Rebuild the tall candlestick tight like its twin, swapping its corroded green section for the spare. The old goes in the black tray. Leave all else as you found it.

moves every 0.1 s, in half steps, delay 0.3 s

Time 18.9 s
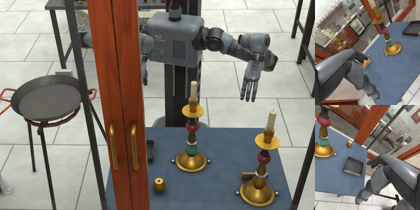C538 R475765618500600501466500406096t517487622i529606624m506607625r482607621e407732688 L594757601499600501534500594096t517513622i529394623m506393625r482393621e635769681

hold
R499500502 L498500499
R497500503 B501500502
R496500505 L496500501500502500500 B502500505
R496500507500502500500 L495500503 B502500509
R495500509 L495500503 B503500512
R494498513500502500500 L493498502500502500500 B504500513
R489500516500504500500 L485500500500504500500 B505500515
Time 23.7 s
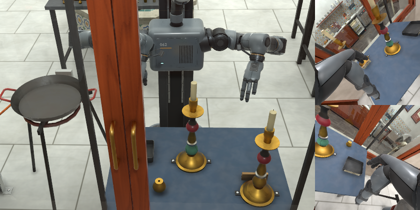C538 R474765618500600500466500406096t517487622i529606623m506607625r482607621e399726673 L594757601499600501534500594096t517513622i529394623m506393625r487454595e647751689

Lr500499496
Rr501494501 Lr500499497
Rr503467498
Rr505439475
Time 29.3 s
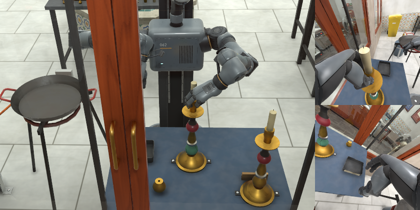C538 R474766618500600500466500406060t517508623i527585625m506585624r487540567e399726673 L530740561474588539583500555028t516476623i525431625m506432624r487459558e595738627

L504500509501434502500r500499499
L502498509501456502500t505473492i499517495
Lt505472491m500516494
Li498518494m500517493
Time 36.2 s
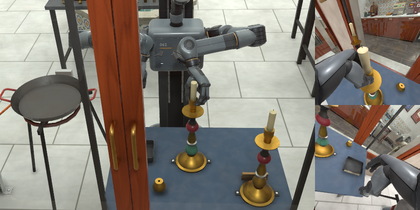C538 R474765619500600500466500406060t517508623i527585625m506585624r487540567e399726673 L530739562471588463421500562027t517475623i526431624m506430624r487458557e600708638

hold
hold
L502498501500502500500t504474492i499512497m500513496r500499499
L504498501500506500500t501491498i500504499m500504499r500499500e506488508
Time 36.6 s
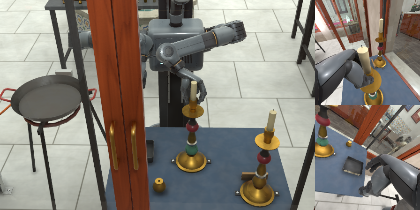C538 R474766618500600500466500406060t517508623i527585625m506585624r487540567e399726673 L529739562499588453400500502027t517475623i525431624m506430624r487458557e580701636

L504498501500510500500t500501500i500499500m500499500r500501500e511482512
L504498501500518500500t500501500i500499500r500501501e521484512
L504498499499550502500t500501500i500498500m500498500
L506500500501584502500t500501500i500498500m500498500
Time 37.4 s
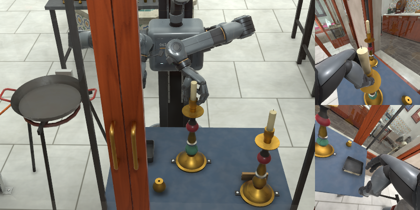C538 R474766618500600500466500406060t517508623i527585625m506585624r487540567e399725673 L529739562486588455405500530033t517478624i526429625m506427624r487458557e593699640

L502500494499600502500t500499500r500501505
L502498494499594502500
L502498492499590502500
L498498491500586500500e496544472
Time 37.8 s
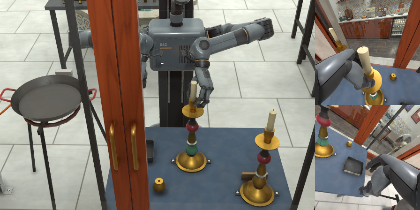C538 R474765618500600500466500406060t517508623i527585625m506585624r487540567e399725673 L530740562458589481459500591041t517483624i526426625m506424624r487459563e615706648

L496498493500588500500e474570445
L496502493500596500500
L498502493500594500500
L495500494500584500500
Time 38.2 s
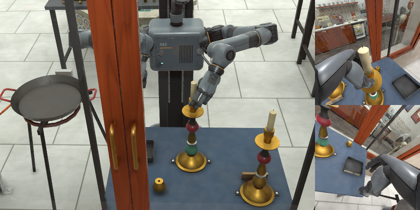C538 R475765619500600500466500406060t517508623i527585625m506585624r487540567e399725673 L530739562455589512525500597040t517482624i526426625m506425624r487460566e619713647

L494498498500576500500e385514446
L496498501500556500500
L498502499500526500500
hold
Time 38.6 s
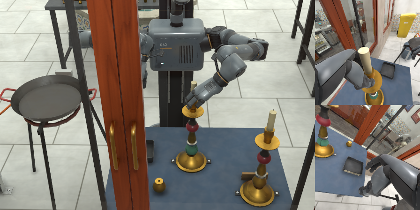C538 R475765618500600500466500406060t517508623i527585625m506585624r487540567e399726673 L530739562472588537580500561040t517481624i526426625m506425624r487460566e603724633

hold
hold
hold
L500500500500496500500t500497500i500503500m500502500
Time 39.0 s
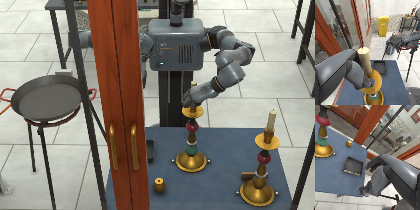C538 R474765618500600500466500406060t517508623i527585625m506585624r487540567e399726673 L530740562482588543592500539040t517481624i526426625m506425624r487460566e590724628

L501500502500492500500t500492500i499508500m500508500
L504500501500490500500t500498500i500502500m500502500
L502500501500482500500t500491498i500503499m500503499r500500499
L502500501500458500500t502479494i499509497m500508496r500500497
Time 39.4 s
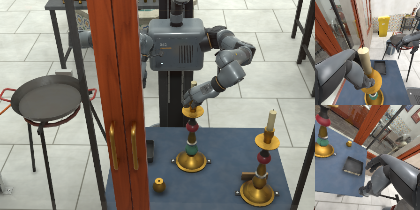C538 R474765618500600500466500406060t517508623i527585625m506585624r487540567e399726673 L530739562481588543592500540039t517481624i526426625m506425624r487460566e591724628

L503498503500436500500t503467488i499515495m500514494
L505498506500424500500t504467488i499514496m500513495r500500497
L503498505499416502500t505466487i499516495m500515495r500500497
L503498505499412502500t505467488r500500497e564464558
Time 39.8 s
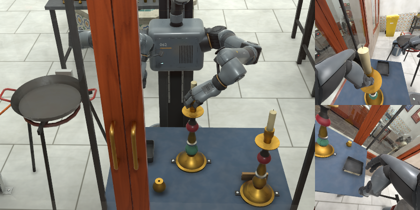C538 R474765618500600500466500406060t517508623i527585625m506585624r487540567e399726673 L530740562474588539583500555030t516477623i526431624m506430623r487460565e601726631

L501498504499412502500r500500497
L500500506502410501500r500500497
L498500506501408502500
L498498506499400502500
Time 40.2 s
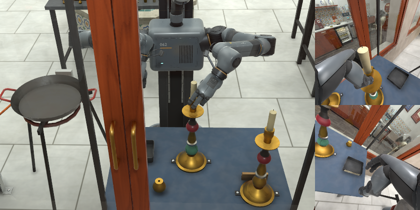C538 R474765619500600500466500406060t517508623i527585625m506585624r487540567e399726673 L530739562457589517536500593028t516475623i526431624m506430623r487460561e618721643

L496496505500388500500t506467488r500499499e439464468
L494494505500384500500e405454456
L495492503500382500500e380452455
L493490502500380500500r500499499e359452463
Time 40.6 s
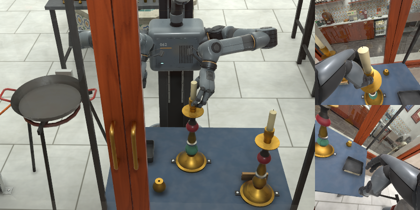C538 R474765619500600500466500406060t517508623i527585625m506585624r487540567e399726673 L530739563456588485468500595028t516475623i526431624m506430624r487460558e618715645

L494490500500384500500e342440485
L496488501498420499500e384452504
L499488502498466499500e448478506
hold
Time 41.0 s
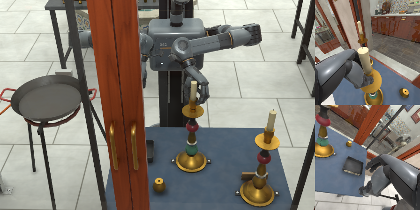C538 R474765619500600500466500406060t517508623i527585625m506585624r487540567e399726673 L530739563478589459412499547028t516475623i526431624m506430623r487459558e594705636

hold
L502488501500502500500t507471490i499514496m500514495r500499500
L502488501500504500500t503487497i500506499m500506498e502486509
L502490501499508502500t500501500i500499500m500499500r500501500e506480514
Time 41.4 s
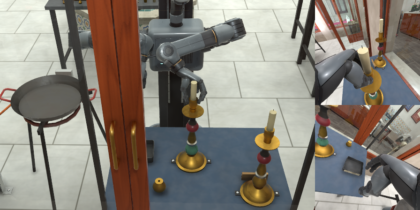C538 R474765618500600500466500406060t517508623i527585625m506585624r487540567e399726673 L529739562499588453400500502028t515475623i526431624m506430624r487458557e579699637

L504490501499518502500t500501500i500499500r500501500e520482516
L506496500500550500500t500501500i500498500m500498500e565488521
L506502500502584501500t500501500i500497500m500498500
L508504500502598501500t500503499i500495500m500496500
